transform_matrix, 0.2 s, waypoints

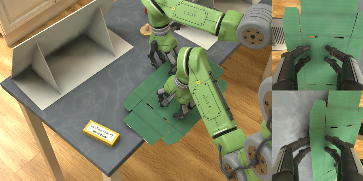R 555 -67 33, -21 0 -98, -98 0 21, 40, tips 18 -28 147, 18 28 147, -18 28 147, -18 -28 147. L 442 48 17, 21 0 -98, 98 0 21, 39, tips 19 28 147, 18 -27 146, -18 -28 146, -18 27 146. Base. Camera 32 656 1008, 43 -46 -78, -75 -66 -3
right matrix: 0.000 -0.978 -0.210 0.555 -1.000 -0.001 0.005 -0.067 -0.005 0.210 -0.978 0.033; gripper: 0.040; thumb: 0.018 -0.028 0.147; index: 0.018 0.028 0.147; middle: -0.018 0.028 0.147; ring: -0.018 -0.028 0.147
left matrix: -0.004 0.978 0.209 0.442 1.000 0.005 0.000 0.048 -0.001 0.209 -0.978 0.017; gripper: 0.039; thumb: 0.019 0.028 0.147; index: 0.018 -0.027 0.146; middle: -0.018 -0.028 0.146; ring: -0.018 0.027 0.146
base: 0.000 0.000 0.000

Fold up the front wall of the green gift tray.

right matrix: 0.000 -0.977 -0.211 0.543 -1.000 -0.001 0.004 -0.067 -0.004 0.211 -0.977 0.029
left matrix: -0.004 0.981 0.196 0.443 1.000 0.004 0.003 0.048 0.002 0.196 -0.981 0.011; gripper: 0.041; index: 0.018 -0.029 0.147; middle: -0.018 -0.028 0.147; ring: -0.018 0.029 0.147
